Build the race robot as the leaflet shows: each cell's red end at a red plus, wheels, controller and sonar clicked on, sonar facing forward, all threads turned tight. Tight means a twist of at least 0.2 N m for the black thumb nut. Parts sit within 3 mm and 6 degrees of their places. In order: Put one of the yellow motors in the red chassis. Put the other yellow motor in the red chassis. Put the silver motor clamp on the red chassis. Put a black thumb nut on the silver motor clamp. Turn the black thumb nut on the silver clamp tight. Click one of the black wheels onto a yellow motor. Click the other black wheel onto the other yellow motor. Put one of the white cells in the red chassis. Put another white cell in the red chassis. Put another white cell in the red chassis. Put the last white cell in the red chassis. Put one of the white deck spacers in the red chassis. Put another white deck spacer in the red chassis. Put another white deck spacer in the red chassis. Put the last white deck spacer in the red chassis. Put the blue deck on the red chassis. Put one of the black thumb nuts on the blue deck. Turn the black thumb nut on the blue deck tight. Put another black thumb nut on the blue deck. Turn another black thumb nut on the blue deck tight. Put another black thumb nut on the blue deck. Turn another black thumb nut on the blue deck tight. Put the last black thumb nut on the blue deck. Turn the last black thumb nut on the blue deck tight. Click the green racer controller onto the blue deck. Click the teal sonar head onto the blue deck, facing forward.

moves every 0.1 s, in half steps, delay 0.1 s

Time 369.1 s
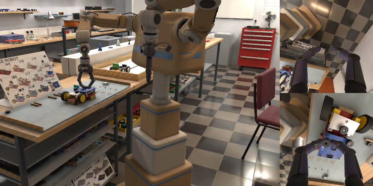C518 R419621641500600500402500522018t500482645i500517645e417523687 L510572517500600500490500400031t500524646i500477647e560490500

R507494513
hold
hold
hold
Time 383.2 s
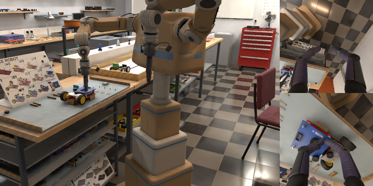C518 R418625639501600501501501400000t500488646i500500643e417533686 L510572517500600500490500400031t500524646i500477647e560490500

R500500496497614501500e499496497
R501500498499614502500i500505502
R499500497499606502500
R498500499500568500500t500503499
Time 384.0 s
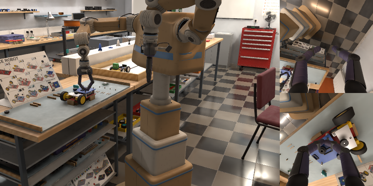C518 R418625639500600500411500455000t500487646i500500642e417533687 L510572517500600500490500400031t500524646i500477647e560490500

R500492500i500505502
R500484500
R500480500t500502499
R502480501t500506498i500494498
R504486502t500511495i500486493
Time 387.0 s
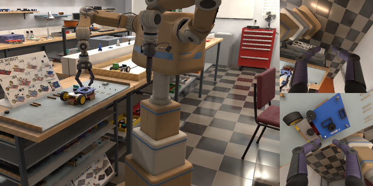C518 R418617639500600500580500560034t500475646i500525647e418518684 L510572517500600500490500400031t500524646i500477647e561490500

R502494501500394500500
R502494501500394500500e499504502
R502492501500394500500
R503494504500394500500
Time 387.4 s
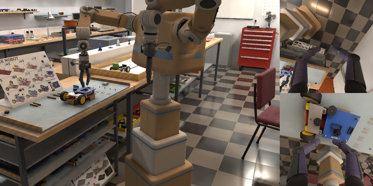C518 R418617638500600500517500599034t500475646i500525647e418517684 L510572517500600500490500400031t500524646i500477647e561490500

R502492501500392500500
R502494501500394500500e499500502
R502494501499398502500
R501496503499418502500
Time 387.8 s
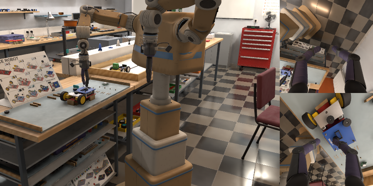C518 R418616638500600500444500583034t500475646i500525647e418516684 L510572517500600500490500400031t500524646i500477647e561490500

R502494501500438500500
R504496502500468500500
R502496501500488500500
hold
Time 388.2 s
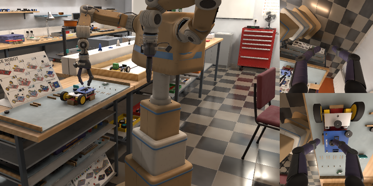C518 R418615638500600500414500551034t500475646i500525647e418516684 L510572517500600500490500400031t500524646i500477647e561490500

hold
hold
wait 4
R500500513499522497500t500499500i500501500
R497502523498546495500
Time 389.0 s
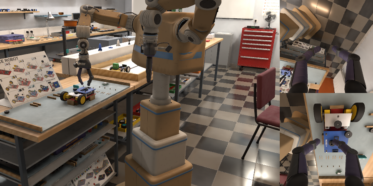C518 R418615638500600500414500550034t500475646i500525647e418515684 L510572517500600500490500400031t500524646i500477647e561490500

R497502523498560495500
R499500520499568493500
R499500515500570491500
R500500513500570491500
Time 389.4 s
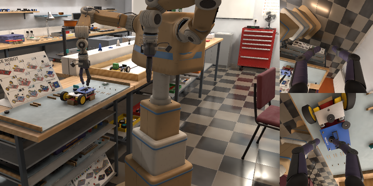C518 R417616642504600498439504579035t500474646i500526647e418518690 L510572517500600500490500400031t500524646i500477647e561490500

R498500512500572491500
R500500513501570489500
R500500513504570488500
R500500513504568488500
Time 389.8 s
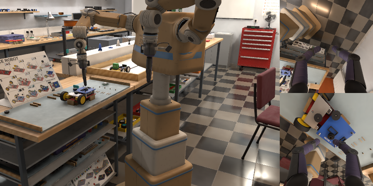C518 R417616645509599495486506599035t500474646i500526647e419521695 L510572517500600500490500400031t500524646i500477647e561490500

R499500511502560488500
R499498511499550484500
R499500511497534476500
R497500510491520469500
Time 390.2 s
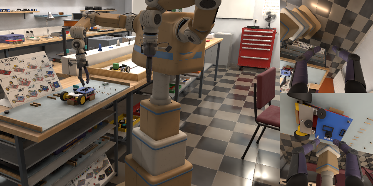C518 R416617647516598491529504596035t500474646i500526647e420523699 L510572517500600500490500400031t500524646i500477647e561490500

R498500508486512466500
R498500508486512466500
R498500508488512467500
R498500508489510469500
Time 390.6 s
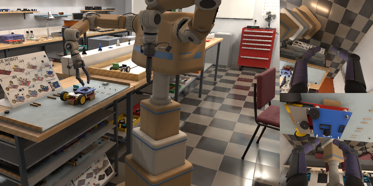C518 R416617648536591481541502591035t500474646i500526647e420526701 L510572517500600500490500400031t500524646i500477647e561490500

R500498504494506481500
R504498502497502492500
R504496500
hold
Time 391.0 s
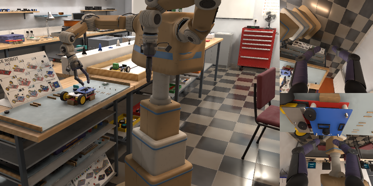C518 R416617649548584475545500589035t500474646i500526647e419529698 L510572517500600500490500400031t500524646i500477647e561490500

hold
R502498501
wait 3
R504516497
R504532497
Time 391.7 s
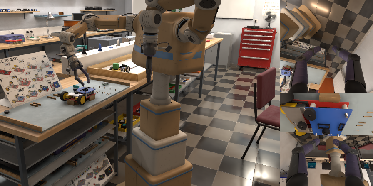C518 R416617649548584475545500589035t500474646i500526647e419529698 L510572517500600500490500400031t500524646i500477647e561490500

R504536497
R503528499500500500500
R503522499
R503518499
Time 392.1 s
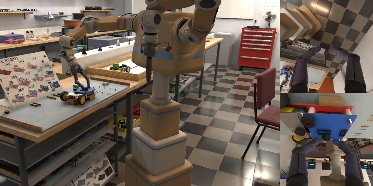C518 R416624649549584475545500589035t500474646i500526647e419533695 L510572517500600500490500400031t500524646i500477647e561490500

R504510502
hold
hold
R502502501
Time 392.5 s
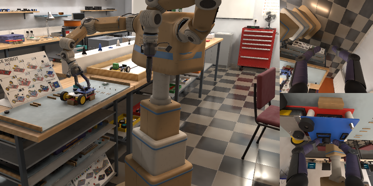C518 R416626649549584475545500589035t500473646i500525646e418534694 L510572517500600500490500400031t500524646i500477647e561490500

Rt500501500
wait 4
R504500502t500505500i500496500
Ri500495500
Rt500505500
Rt500505500i500495500
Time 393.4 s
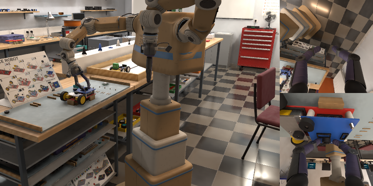C518 R416626648549584475545500589031t500477646i500524647e418534694 L510572517500600500490500400031t500524646i500477647e560490500

Rt500505500i500495500
Rt500505500i500495500
R504500502t500505500i500495500
Rt500502499i500497499
